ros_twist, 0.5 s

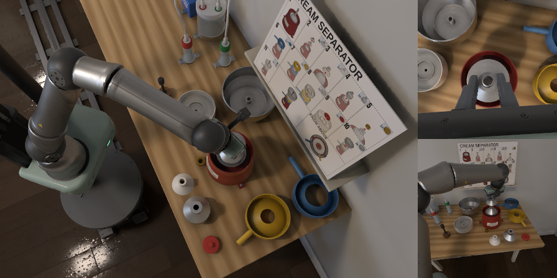R 603 165 1020, 21 37 -90, 88 -48 0, 28. Base. Camera 647 -172 1934, -11 33 -94, 95 31 -1

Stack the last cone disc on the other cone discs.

twist: {linear: {x: -0.002, y: 0.001, z: -0.088}, angular: {x: -0.02, y: 0.00, z: 0.00}}
gripper: {position: 0.000}
cmd_vel: {linear: {x: 0.000, y: 0.000}, angular: {z: 0.000}}
